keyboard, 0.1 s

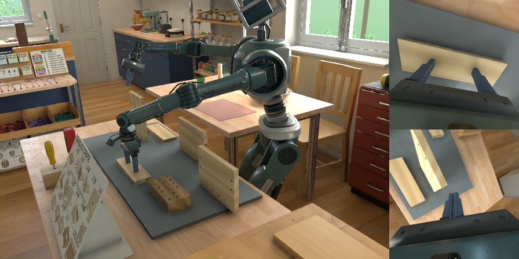R -375 450 1842, -30 82 -49, -86 -46 -24, 0. L -303 691 1368, 0 100 0, -49 0 87, 89. Base. Camera 737, -2 37 93, 100 5 0

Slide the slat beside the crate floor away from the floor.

R> z5 L> a6 s2
